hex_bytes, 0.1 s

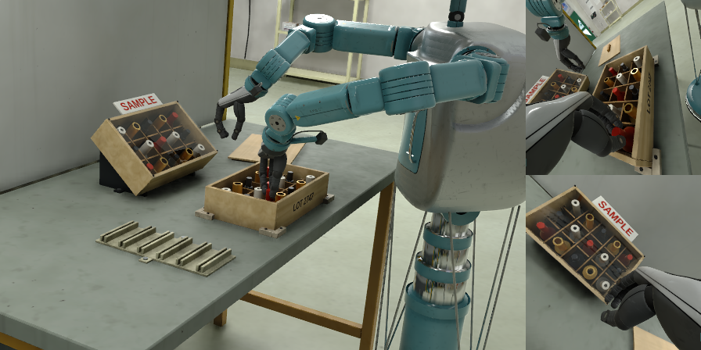R -50 495 1897, 0 100 1, -88 0 47, 14, tips 14 32 125, 24 62 126, 6 62 125. L 61 538 1582, 1 100 -5, 29 -6 -95, 12, tips 15 -33 124, 24 -59 126, 6 -60 125. Base. Camera 628, 2 30 95, 100 -8 0

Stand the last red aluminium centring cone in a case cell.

800800800800800800D988008008008008008008008008008007F9853800800800FFF800800800800800800800800800800800800
